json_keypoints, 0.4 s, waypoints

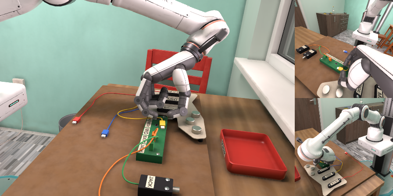R 662 36 809, 9 -45 -89, -97 -22 1, 9, tips 24 45 155, 25 88 157, 9 62 105, -14 57 94, -30 55 84. Base. Camera 691 -515 1106, -12 91 -40, 99 15 6
{"arm": {"points": [651.2, 90.3, 915.8, 676.3, 39.0, 809.3, 648.1, 32.6, 809.7], "thumb": [24.4, 44.8, 154.6], "index": [24.8, 88.2, 157.0], "middle": [8.8, 62.0, 105.3], "ring": [-13.7, 56.6, 93.9], "little": [-30.0, 55.5, 84.3]}, "base": [0.0, 0.0, 0.000]}

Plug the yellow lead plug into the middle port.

{"arm": {"points": [650.9, 81.4, 911.2, 676.5, 30.5, 804.5, 648.1, 23.7, 805.0], "thumb": [24.4, 45.0, 155.0], "index": [24.7, 87.7, 156.9], "middle": [8.3, 62.1, 105.0], "ring": [-13.8, 56.7, 93.8], "little": [-29.6, 55.4, 84.3]}, "base": [0.2, 0.0, 0.000]}
